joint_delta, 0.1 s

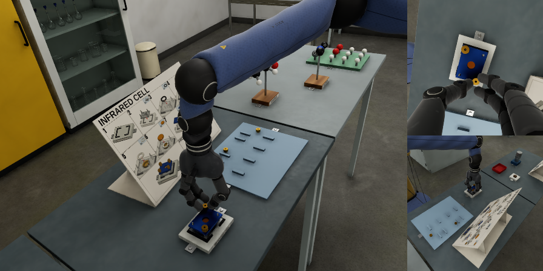R joints 99 -5 -104 66 -80 13 154, 837 222 54, 0 0 -100, 99 12 0, 4, tips 0 -15 176, 15 14 178, -15 8 176. Torso joints 623. Camera 491 718 684, 46 -69 -57, -86 -49 -10

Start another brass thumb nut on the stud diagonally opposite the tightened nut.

R512499481506515518478499t500500500m500500500
